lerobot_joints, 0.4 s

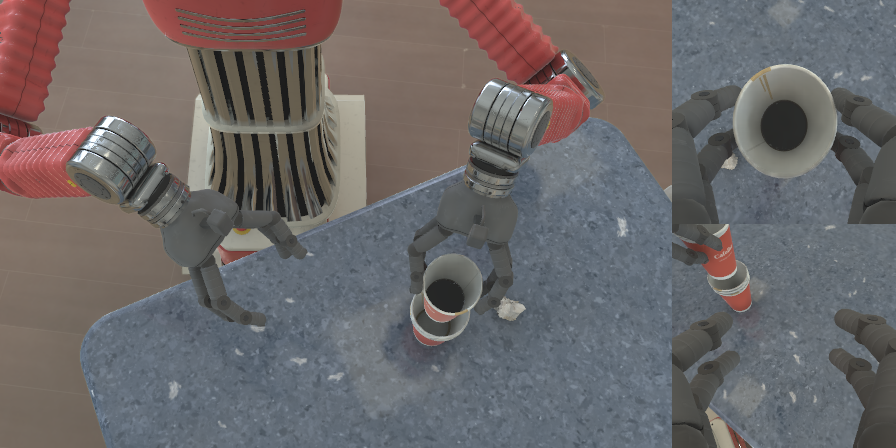R joints 77 16 -45 101 65 -78 96, 600 72 988, 37 68 -63, 88 -48 0, 79, tips 18 -48 147, 18 48 147, -18 47 147, -18 -48 147. L joints 58 47 -18 116 60 -101 110, 592 303 949, 58 -18 -80, -30 -95 0, 67, tips 18 43 147, 18 -40 146, -18 -36 147, -18 38 146. Torso joints 290. Camera 870 148 1798, -40 1 -92, 0 100 1
{"right_j1.pos": 76.6, "right_j2.pos": 16.4, "right_j3.pos": -45.4, "right_j4.pos": 101.1, "right_j5.pos": 64.7, "right_j6.pos": -78.2, "right_j7.pos": 95.7, "right_grip.pos": 63, "right_thumb_x.pos": 18.4, "right_thumb_y.pos": -47.8, "right_thumb_z.pos": 146.6, "right_index_x.pos": 18.4, "right_index_y.pos": 47.7, "right_index_z.pos": 146.8, "right_middle_x.pos": -18.4, "right_middle_y.pos": 47.5, "right_middle_z.pos": 146.7, "right_ring_x.pos": -18.4, "right_ring_y.pos": -47.9, "right_ring_z.pos": 146.6, "left_j1.pos": 57.8, "left_j2.pos": 46.8, "left_j3.pos": -17.5, "left_j4.pos": 116.2, "left_j5.pos": 59.9, "left_j6.pos": -100.7, "left_j7.pos": 109.8, "left_grip.pos": 53, "left_thumb_x.pos": 18.4, "left_thumb_y.pos": 43.0, "left_thumb_z.pos": 146.8, "left_index_x.pos": 18.4, "left_index_y.pos": -39.9, "left_index_z.pos": 146.2, "left_middle_x.pos": -18.4, "left_middle_y.pos": -36.3, "left_middle_z.pos": 146.6, "left_ring_x.pos": -18.4, "left_ring_y.pos": 38.0, "left_ring_z.pos": 146.4, "t1.pos": 290.5}

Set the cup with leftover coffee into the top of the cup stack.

{"right_j1.pos": 76.6, "right_j2.pos": 16.4, "right_j3.pos": -45.4, "right_j4.pos": 101.1, "right_j5.pos": 64.7, "right_j6.pos": -78.2, "right_j7.pos": 95.7, "right_grip.pos": 64, "right_thumb_x.pos": 18.4, "right_thumb_y.pos": -47.7, "right_thumb_z.pos": 146.5, "right_index_x.pos": 18.4, "right_index_y.pos": 47.9, "right_index_z.pos": 146.7, "right_middle_x.pos": -18.4, "right_middle_y.pos": 47.4, "right_middle_z.pos": 146.7, "right_ring_x.pos": -18.4, "right_ring_y.pos": -47.7, "right_ring_z.pos": 146.6, "left_j1.pos": 57.2, "left_j2.pos": 46.8, "left_j3.pos": -17.5, "left_j4.pos": 116.3, "left_j5.pos": 59.6, "left_j6.pos": -100.3, "left_j7.pos": 109.9, "left_grip.pos": 51, "left_thumb_x.pos": 18.4, "left_thumb_y.pos": 42.6, "left_thumb_z.pos": 146.8, "left_index_x.pos": 18.4, "left_index_y.pos": -37.5, "left_index_z.pos": 146.7, "left_middle_x.pos": -18.4, "left_middle_y.pos": -31.9, "left_middle_z.pos": 145.8, "left_ring_x.pos": -18.4, "left_ring_y.pos": 32.3, "left_ring_z.pos": 145.8, "t1.pos": 290.5}
